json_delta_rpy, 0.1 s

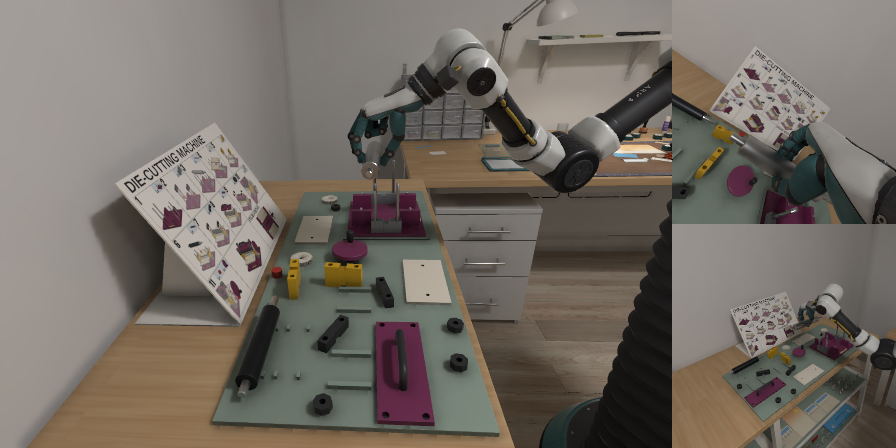R 605 -418 236, 17 -12 -98, 80 -57 21, 25, tips 13 27 124, 23 67 125, 5 68 125, -10 43 56, -22 42 51. Base. Camera 974 214 455, -37 -82 -44, -90 43 -4

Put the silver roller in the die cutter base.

{"arm": {"position": {"x": -12.1, "y": -13.7, "z": 8.5}, "rotation": {"roll": 0.1, "pitch": 0.2, "yaw": 0.9}, "grip": 0.11}}
